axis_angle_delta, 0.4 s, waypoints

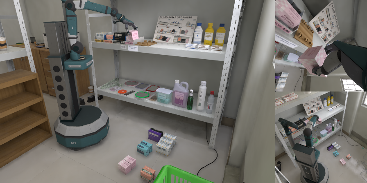R 559 92 1074, 33 -24 -91, 82 56 15, 52, tips 16 13 125, 21 80 125, 4 79 126. Base. Camera 683 -1653 1253, -4 92 -40, 100 4 -1

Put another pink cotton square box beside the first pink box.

position: 0.9 12.9 2.3; rotation: 0.08 -0.07 0.99 12.3; gripper: 4.8; thumb: -0.1 0.3 0.0; index: 0.0 0.0 0.0; middle: 0.0 -0.2 -0.1
base: 0.0 0.0 0.0
